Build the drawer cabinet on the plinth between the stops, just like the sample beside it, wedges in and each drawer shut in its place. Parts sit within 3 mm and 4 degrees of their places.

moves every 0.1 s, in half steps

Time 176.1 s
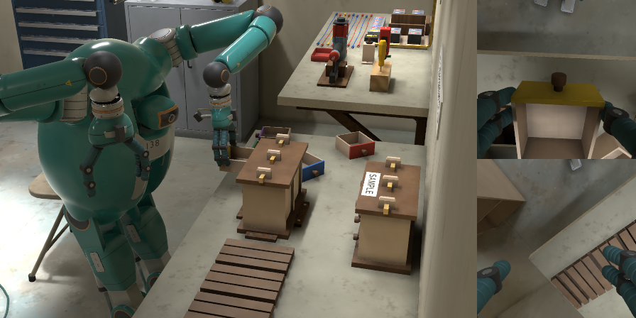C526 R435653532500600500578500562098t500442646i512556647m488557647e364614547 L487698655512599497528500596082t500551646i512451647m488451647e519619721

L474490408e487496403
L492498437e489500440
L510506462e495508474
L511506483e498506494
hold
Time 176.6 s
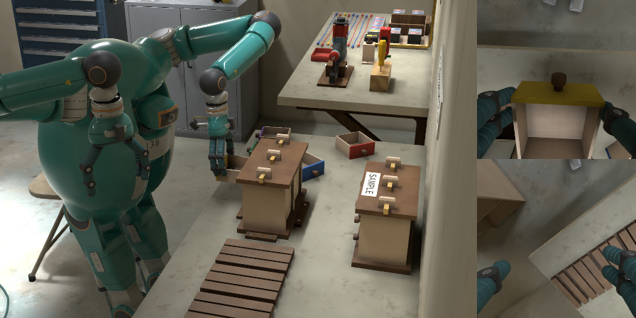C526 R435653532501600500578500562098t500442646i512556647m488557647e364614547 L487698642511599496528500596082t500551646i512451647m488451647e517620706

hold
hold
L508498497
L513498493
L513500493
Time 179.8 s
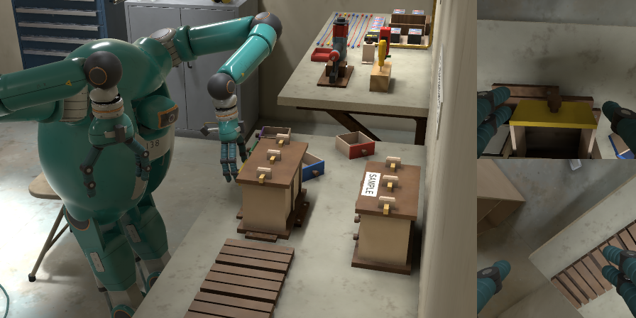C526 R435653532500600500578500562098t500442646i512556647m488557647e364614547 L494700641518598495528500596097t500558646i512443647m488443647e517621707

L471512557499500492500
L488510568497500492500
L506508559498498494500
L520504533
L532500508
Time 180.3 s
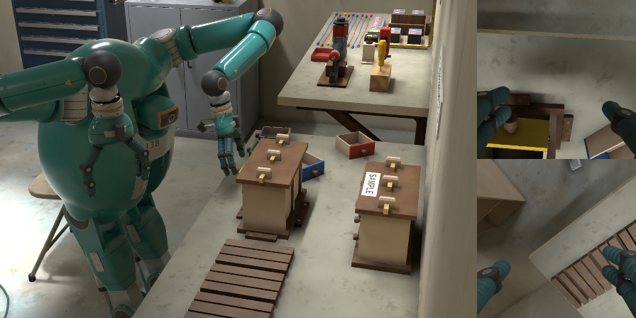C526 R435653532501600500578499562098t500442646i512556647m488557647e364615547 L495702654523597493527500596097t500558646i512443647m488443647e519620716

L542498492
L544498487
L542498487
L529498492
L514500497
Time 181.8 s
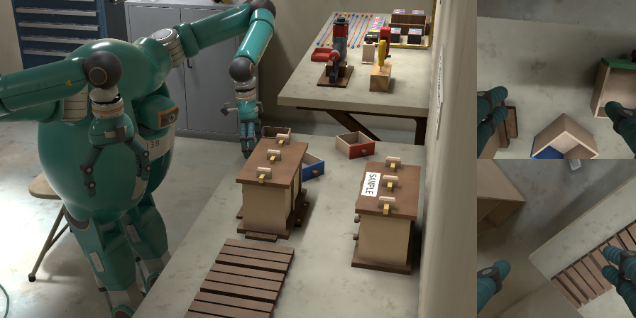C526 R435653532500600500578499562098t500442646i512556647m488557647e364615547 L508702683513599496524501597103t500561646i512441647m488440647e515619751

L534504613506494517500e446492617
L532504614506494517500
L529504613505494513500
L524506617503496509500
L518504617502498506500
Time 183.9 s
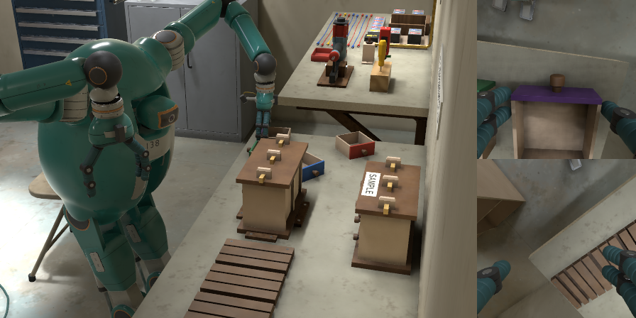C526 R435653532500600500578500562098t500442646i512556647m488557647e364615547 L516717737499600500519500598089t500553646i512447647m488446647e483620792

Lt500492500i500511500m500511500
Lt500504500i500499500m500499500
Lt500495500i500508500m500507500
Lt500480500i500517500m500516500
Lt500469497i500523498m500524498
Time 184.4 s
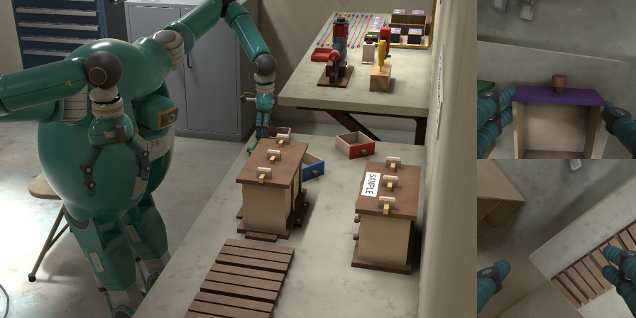C526 R435653532500600500578500562098t500442646i512556647m488557647e364615547 L516717737499600500519500598083t500552646i512451647m488451647e483621791

hold
Lt500466495i500526497m500527497
hold
Li500526497
hold
L501496497
L502476493
L502454480
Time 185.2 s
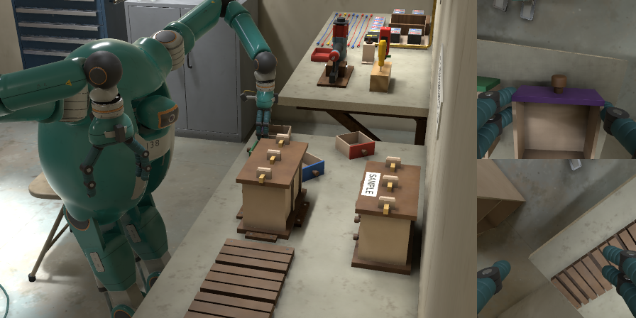C526 R435653532500600500578500562098t500442646i512556647m488557647e364615547 L517713736499600500519500598082t500551646i512452647m488451647e483620791

L501440455
L501434430
L486436412500502500500
Re501500502 L469438401e555484451
L455442397500502500500e559478439
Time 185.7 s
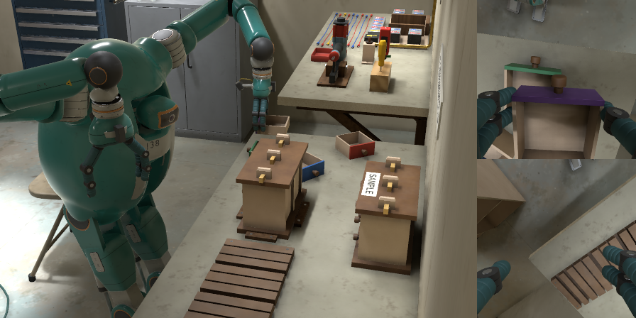C526 R435653532500600500578500562098t500442646i512556647m488557647e364614547 L513696714500600500520500598082t500551646i512452647m488451647e492618784

L448446395500504500500e561478427
L444452397e560478419
L444454397501504502500e558472407
L442454397e551466397
L442456397498504501500e540466390
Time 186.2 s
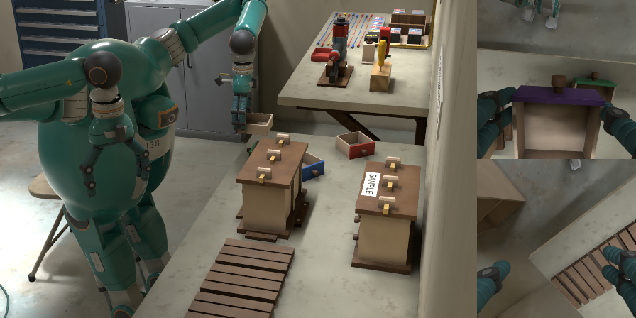C526 R435653532500600500578500562098t500442646i512556647m488557647e364614547 L498683686499600501523499597082t500551646i512452647m488451647e508610760

L444460395498504501500e531466383
L445466392e523470373
L449476386498502501500e513476370
L454488383498504501500e504486367
L460500381e496494368
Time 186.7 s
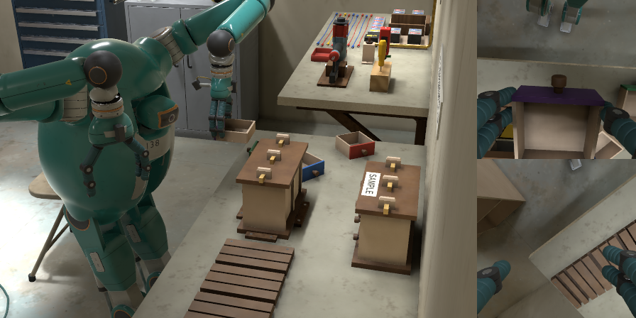C526 R435653532501600500578500562098t500442646i512556647m488557647e364614547 L484676655500600501526499597082t500551646i512452647m488451647e513603725

L466516380500502500500e491508372
L473530382e484520376
L480534384e475526388
L484540395498502501500e473532401
L489536408
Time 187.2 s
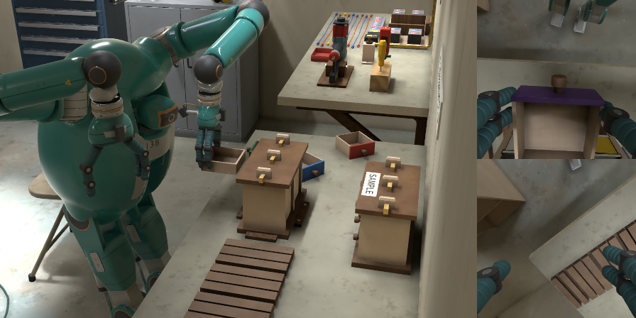C526 R435653532500600500578500562098t500442646i512556647m488557647e364614547 L478685624499600502527499596082t500551646i512452647m488451647e507608692

L503530435
L517522464
L516512486
hold
hold
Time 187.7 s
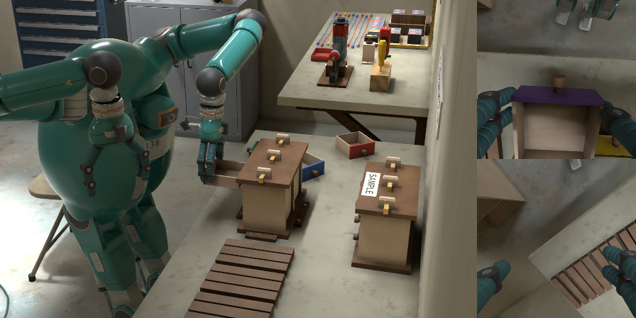C526 R435653532500600500578500562098t500442646i512556647m488557647e364614547 L480689617499600501527499596082t500551646i512452647m488451647e505613684

hold
L506498498499500498500
L509498497
L511498496
L513500495
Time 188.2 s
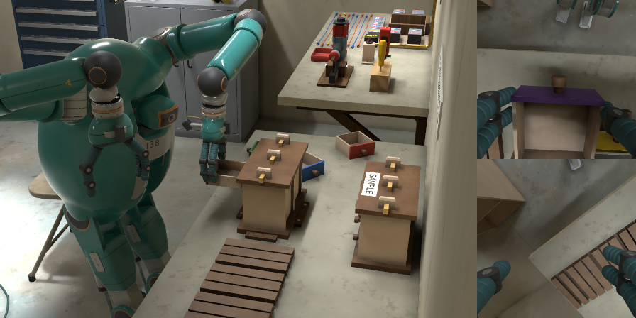C526 R435653532500600500578500562098t500442646i512556647m488557647e364614547 L482688616500600501527499596082t500551646i512452647m488451647e505613684

L517500494
L521500495
L527500493
L531500491
L533500491
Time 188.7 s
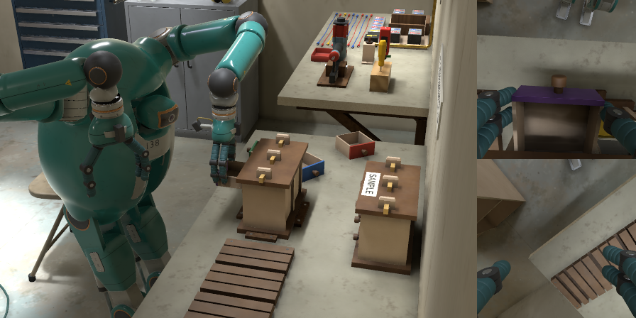C526 R435653532500600500578500562098t500442646i512556647m488557647e364614547 L489688614500600501527499596082t500551646i512452647m488451647e506615685

L530500489499500498500
L521504493497500492500
L511506496496500489500e496488499
L506502498
L502498499499500496500
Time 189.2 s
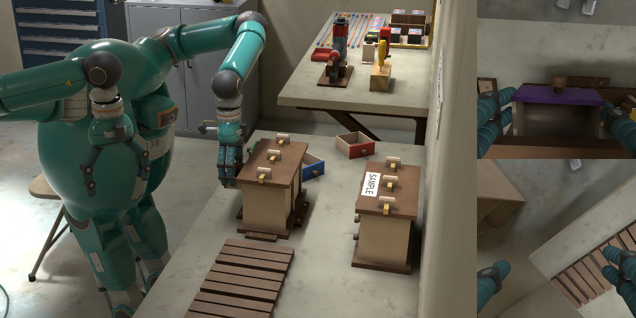C526 R435653532500600500578500562098t500442646i512556647m488557647e364614547 L493689613505600499527500596082t500551646i512452647m488451647e506615684

L500500500
hold
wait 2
Lt500483499i500514499m500514499
Lt500501500i500500501m500500501
Lt500501500i500499500m500498500
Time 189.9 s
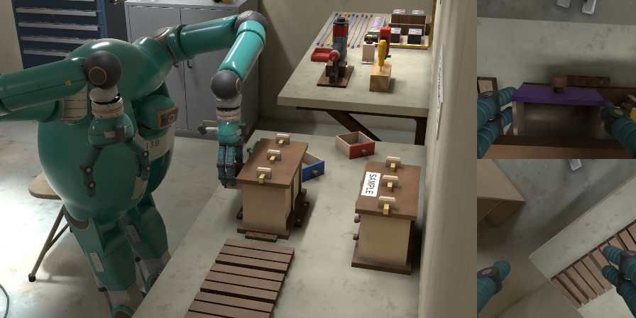C526 R435653532500600500578500562098t500442646i512556647m488557647e364614547 L493689613506600498527500596084t500553646i512451647m488451647e506615684

Lt500502500i500497500m500497500
Lt500503500i500497500m500497500
Lt500506500i500493500m500494500
Lt500505500i500495500
Lt500502500
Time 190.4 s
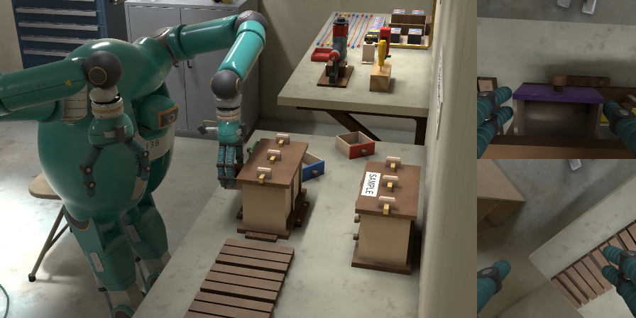C526 R435653532500600500578500562098t500442646i512556647m488557647e364614547 L493689613506600498527500596097t500559646i512444647m488444647e506615684

hold
hold
L487502505499500498500
L462506511498500494500
L451508528496500489500
L455508548496500482500
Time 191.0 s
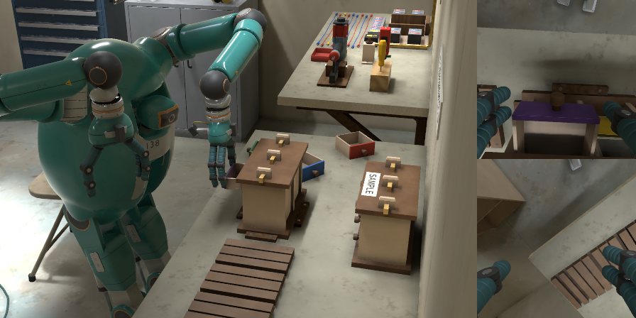C526 R435653532500600500578500562098t500442646i512556647m488557647e364614547 L487690616510599497527500596098t500558646i512444647m488443647e505612685

L473508561495500480500e499460526
L491508571496500482500e504464535
L510506558499500490500e509478537
L526502527499500496500
L537500502
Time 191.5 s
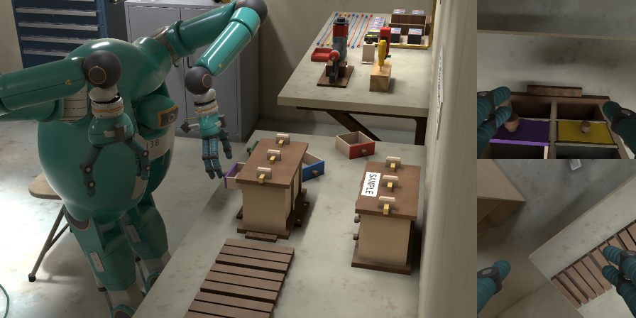C526 R435653532501600500578499562098t500442646i512556647m488557647e364614547 L486692630523597493527500596098t500558646i512444647m488443647e506605693

L545500490
L546496486
L542498487
L531498491
L515498495
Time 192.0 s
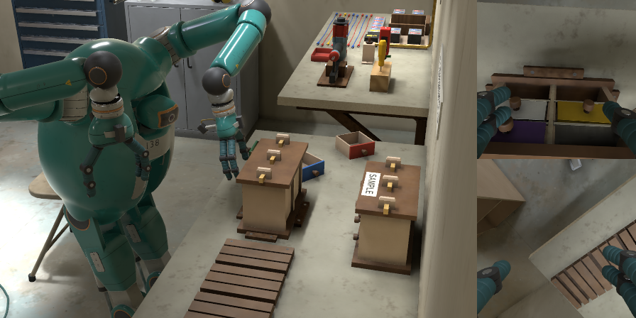C526 R435653532500600500578500562098t500442646i512556647m488557647e364614547 L497691627522597494527500596098t500558646i512444647m488443647e509608695

hold
hold
hold
hold
L486498514t500503500i500496500m500497500
L477498531
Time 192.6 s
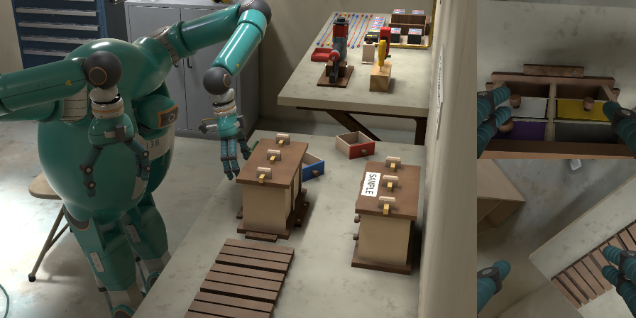C526 R435653532500600500578500562098t500442646i512556647m488557647e364614547 L496691628523597494527500596099t500559646i512443647m488442647e509608696

L493502558e510484541
L513510585e518488570
L524514608501500502500e523496594
L529514619501500504500e523500617
L530518625503500508500e515508626
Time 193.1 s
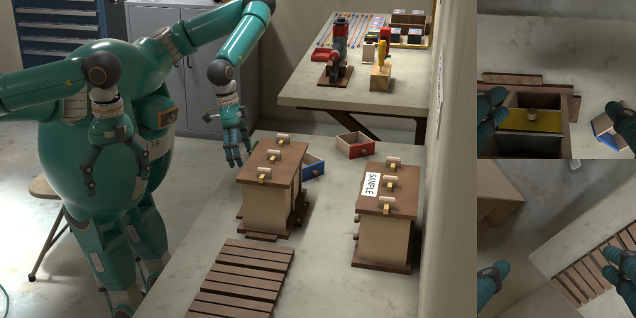C526 R435653532501600500578499562098t500442646i512556647m488557647e364614547 L499694652522597493527501596104t500561646i512440647m488440647e514605717

L531514623505500507500
L533512622507500513500
L533514624507498519500
L533514624507498519500
L530518621507500519500e455520624
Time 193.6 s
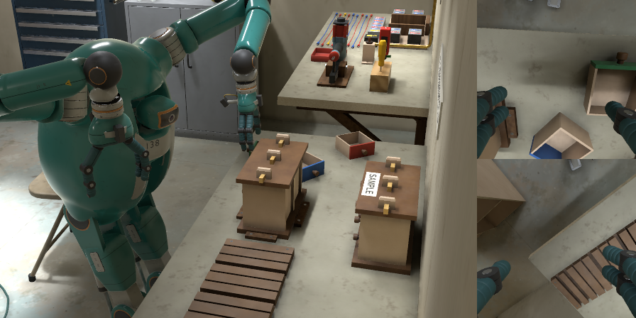C526 R435653532501600500578499562098t500442646i512556647m488557647e364614547 L507698686509600497527500596104t500561646i512440647m488440647e510610755

L520526612506500517500e452518604
L509536598504500511500
L504540566
L501538534
L501522510
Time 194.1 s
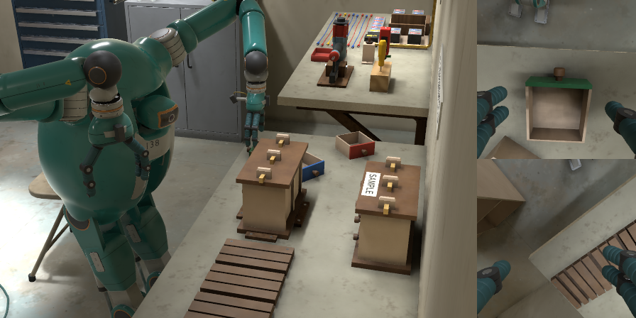C526 R435653532501600500578499562098t500442646i512556647m488557647e364614547 L509707708500600500527500596104t500561646i512440647m488440647e500616774

L501508502
hold
hold
L500516500
L500534500
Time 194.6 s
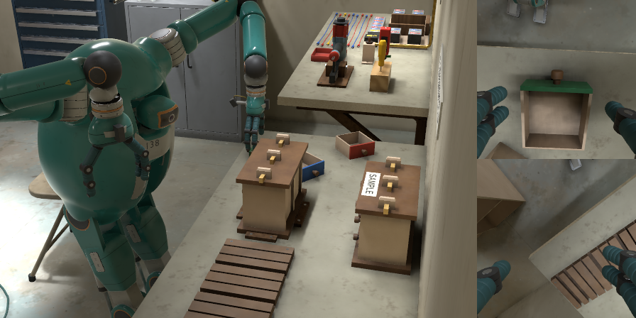C526 R435653532501600500578500562098t500442646i512556647m488557647e364614547 L509710708500600500527500596104t500561646i512440647m488440647e501617774

L502540499
L502536499t500495500i500503500m500502500
L500524500t500487500i500510500m500510500
L500512500i500510500
Li500510499m500510499
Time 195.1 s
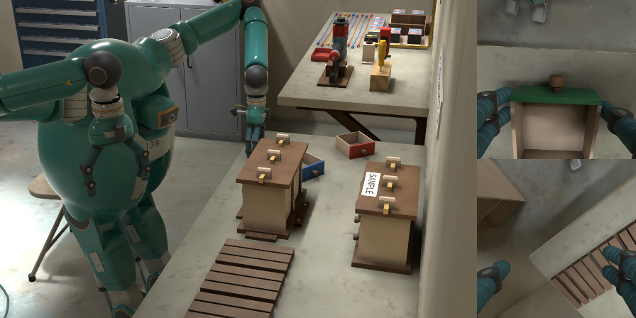C526 R435653532500600500578500562098t500442646i512556647m488557647e364614547 L509717708500600500527500596086t500551646i512448647m488448647e504620772

Lt500505500i500499500m500499500
Lt500495500i500507500m500506500
Lt500480499i500515500m500515500
Lt500467496i500527498m500527498
hold
Lt500467495i500528497m500528497
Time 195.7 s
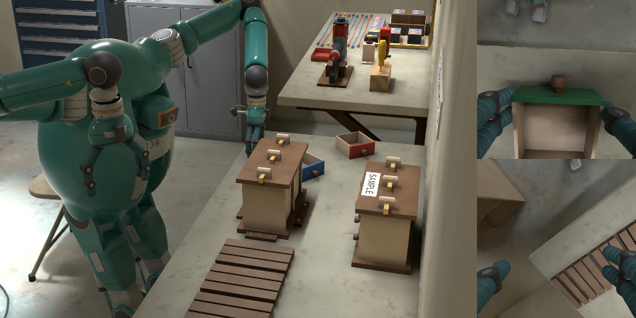C526 R435653532500600500578500562098t500442646i512556647m488557647e364614547 L509717708500600500527500596082t500551646i512452647m488452647e504620771

Lm500527497
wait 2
L500476494
L498450484
L493430462e501464478
L485420440e512460457
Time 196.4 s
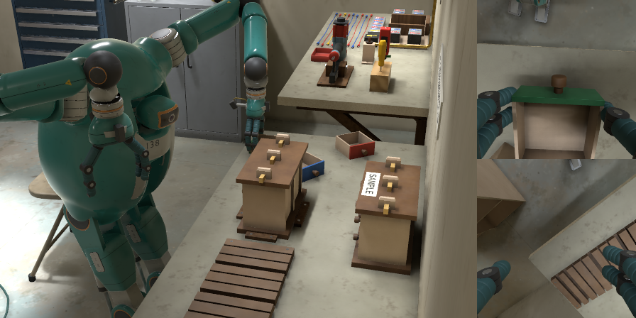C526 R435653532500600500578500562098t500442646i512556647m488557647e364614547 L509708704500600500527500596082t500551646i512452647m488452647e503616770

L469420424
L452428417
L439436413
L433446411e520456402
L435456406e515456393
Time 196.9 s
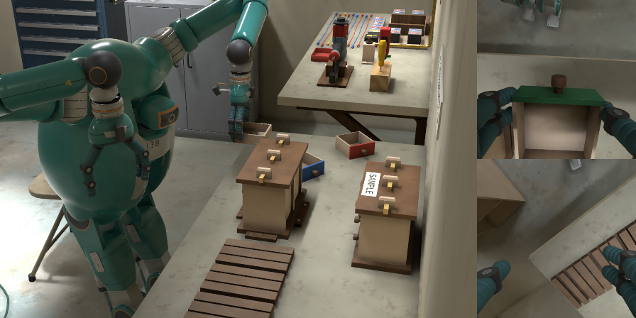C526 R435653532500600500578500562098t500442646i512556647m488557647e364614547 L496689681500600500527500596082t500551646i512452647m488452647e509605750

L442468397e510466380
L456484388e508482372
L470500385e504498373
L483510392498502501500e498506386
L492514405e493508407
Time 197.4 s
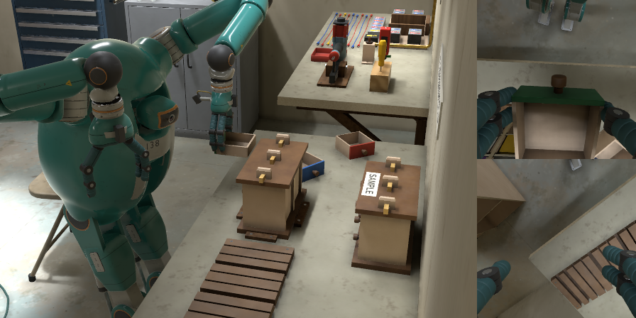C526 R435653532500600500578500562098t500442646i512556647m488557647e364615547 L485685652500600501527499596082t500551646i512452647m488452647e511600716

L506516434e498516439
L517514464e503518471
L514510486e503512490
hold
L500500500500500500500
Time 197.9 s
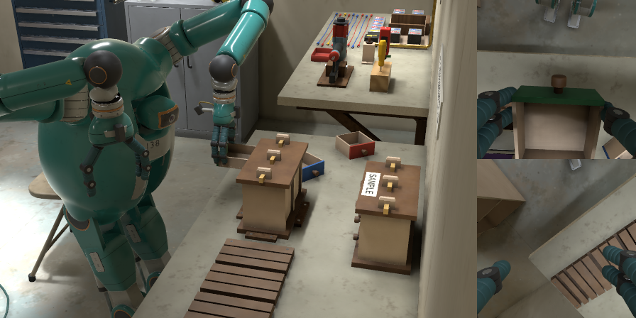C526 R435653532501600500578500562098t500442646i512556647m488557647e364614547 L487688642500600500528500596082t500551646i512452647m488452647e511603707

L500500500
hold
hold
L504500499
L507500495
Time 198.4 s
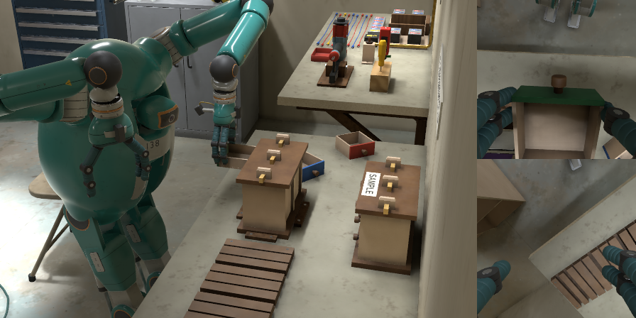C526 R435653532500600500578500562098t500442646i512556647m488557647e364614547 L488689642500600500528500596082t500551646i512452647m488452647e511603707

L509500495
L511498496
L518498496497500499500
L523500494
L527500493
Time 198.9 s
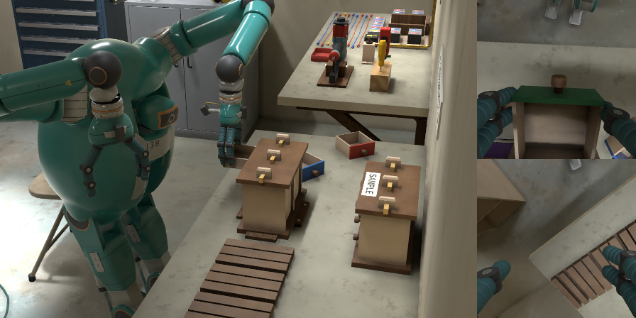C526 R435653532500600500578500562098t500442646i512556647m488557647e364614547 L493688640500600499528501596082t500551646i512452647m488452647e512605708

L531502491
L534502488
L532502489
L523502492500500494500
L512504498498500488500e492488496
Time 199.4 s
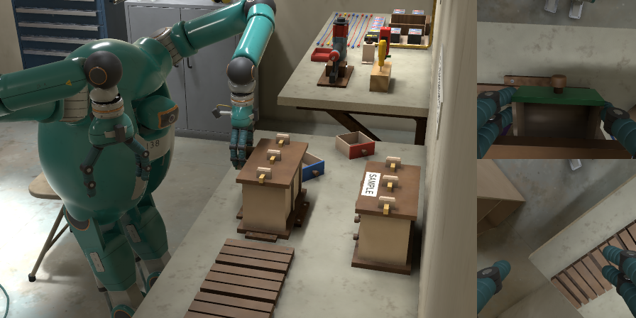C526 R435653532500600500578500562098t500442646i512556647m488557647e364614547 L500689638503600499528500596082t500551646i512452647m488452647e513607707

L504502499e493488498
Le497494499
hold
hold
Lt500475497i500520498m500520498
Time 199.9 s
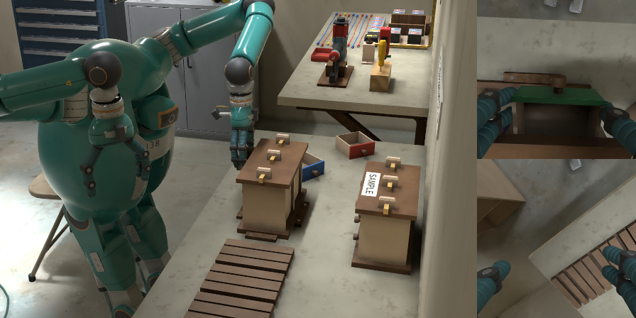C526 R435653532500600500578500562098t500442646i512556647m488557647e364615547 L501689638505600498528500596082t500551646i512451647m488451647e512605707

L500500500t500491500i500507500m500507500
Lt500501500i500499500m500499500
Lt500502500i500498500m500498500
Lt500503500i500497500m500497500
Lt500503500i500496500m500496500
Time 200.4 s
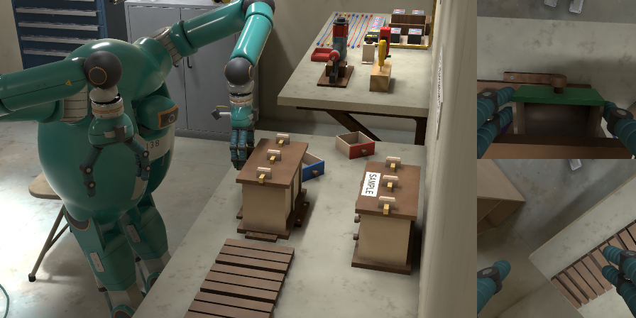C526 R435653532500600500578500562098t500442646i512556647m488557647e364614547 L501689638505600498528500596089t500555645i512448647m488449647e512606707

Lt500506500i500494500m500493500
Lt500504500m500495500
Lt500502500
hold
L496500501t500499500
L475504509498500494500
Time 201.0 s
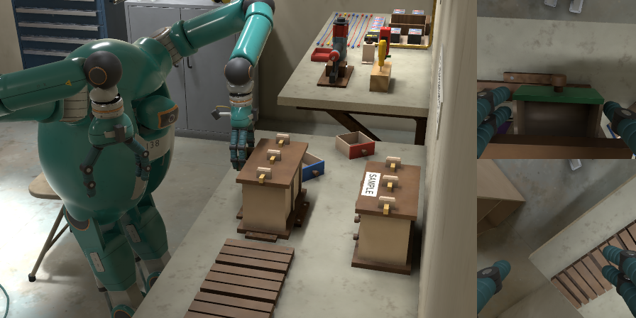C526 R435653532500600500578500562098t500442646i512556647m488557647e364614547 L500689638505600498528500596098t500559645i512443647m488443647e512606707

L454506519497500491500
L451508536497500484500
L464508553495498480500
L482508568496498482500e491468533
L499508568495500487500
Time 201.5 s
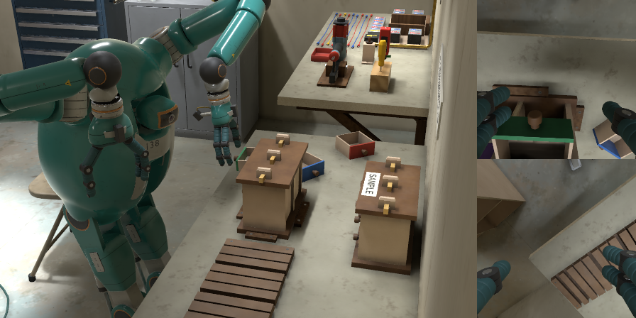C526 R435653532501600500578499562098t500442646i512556647m488557647e364614547 L491691647518598495527500596097t500558645i512443647m488443647e509599710

L515504543
L531502515
L543498495502500499500
L547498488
L544498487
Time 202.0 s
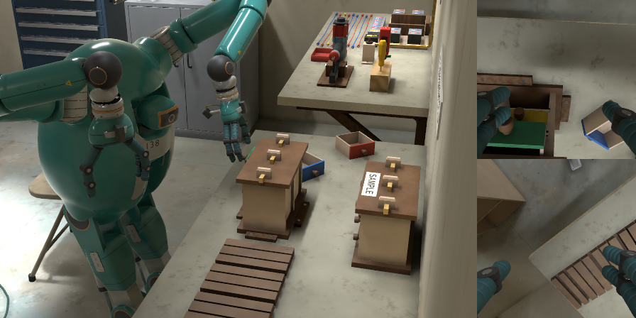C526 R435653532500600500578500562098t500442646i512556647m488557647e364614547 L499692653523597493527500596098t500558645i512443647m488443647e511599718

L536498489
L521498493
L508500497
hold
L500500500
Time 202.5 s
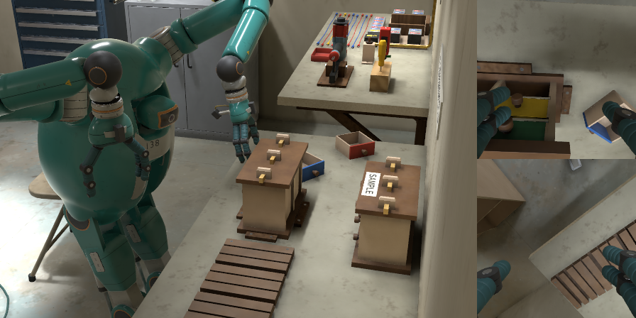C526 R435653532500600500578500562098t500442646i512556647m488557647e364614547 L504692652523597494527500596098t500558645i512443647m488443647e511601719

L496498501t500503500i500497500m500497500
L481488507500492500500
L464474513500482500500e483472495
L456454520500460500500e473456495
L458434525502438499500e466444499
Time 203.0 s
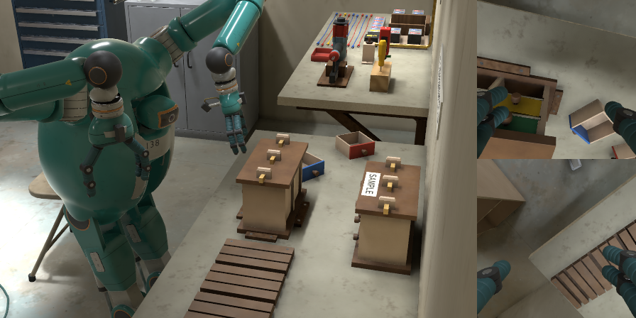C526 R435653532501600500578499562098t500442646i512556647m488557647e364614547 L497684655524597499505500600103t500561645i512441647m488440647e508595718

L465430527502426499500
L476436528502422499500
L499456526502420499500
L524480525502420499500e489486506
L552504522502420499500e501502504
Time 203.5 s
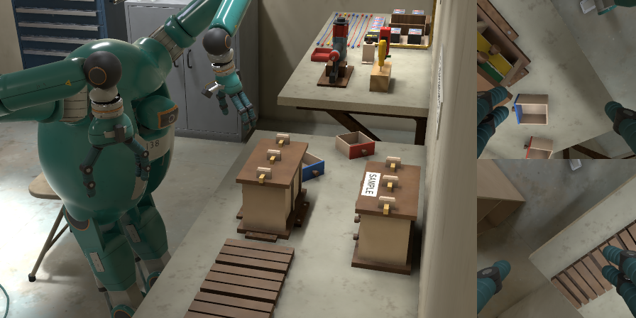C526 R435653532500600500578500562098t500442646i512556647m488557647e364615547 L496672663519597517436499577103t500561645i512441647m488440647e501586719

L572522519502420499500e516520503
L589538517502422499500e524530502
L602554517500422500500e531542498
L607556513499422498500e530544494
L607556513501420497500
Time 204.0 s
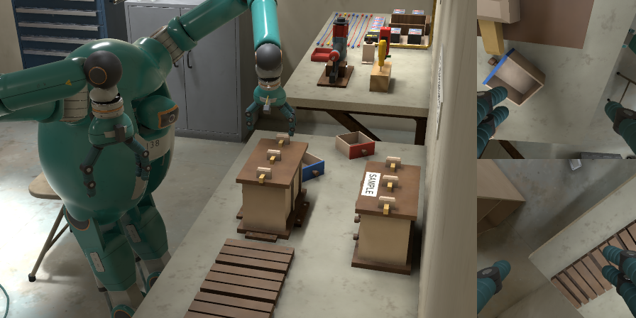C526 R435653532501600500578499562098t500442646i512556647m488557647e364614547 L522684668501596526401498512103t500561645i512441647m488440647e508594719

L603560510501422497500
L602560506501424497500
L596556502501426497500
L583554496501432497500e520564465
L557550494499452498500e513550470
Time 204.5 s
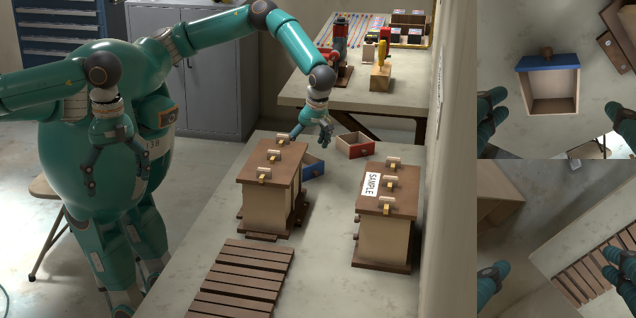C526 R435653532500600500578500562098t500442646i512556647m488557647e364614547 L546700669484596524416499446103t500561645i512441647m488440647e516612712

L531542498499476498500
L513524500499490498500
hold
hold
hold
